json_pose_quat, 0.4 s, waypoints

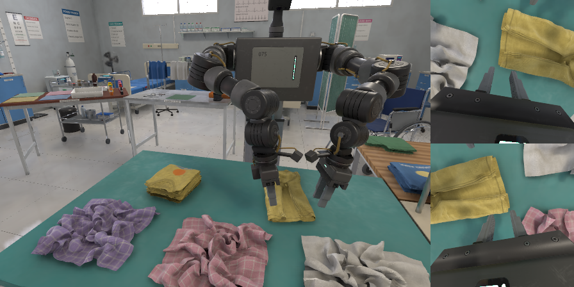R 636 -65 859, 0 21 -98, 100 0 0, 34. L 636 75 859, 0 -21 -98, -100 0 0, 34. Base. Camera 1255 -195 1277, -93 -6 -37, -6 100 0
{"right": {"position": [0.636, -0.065, 0.859], "rotation": [0.076, -0.702, -0.704, -0.075], "gripper": 0.034}, "left": {"position": [0.636, 0.075, 0.859], "rotation": [0.076, 0.702, -0.704, 0.073], "gripper": 0.034}, "base": [0.000, 0.000, 0.000]}

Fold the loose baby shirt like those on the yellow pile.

{"right": {"position": [0.631, -0.066, 0.860], "rotation": [0.074, -0.702, -0.704, -0.076]}, "left": {"position": [0.631, 0.076, 0.861], "rotation": [0.071, 0.705, -0.702, 0.080]}, "base": [-0.002, 0.000, 0.000]}
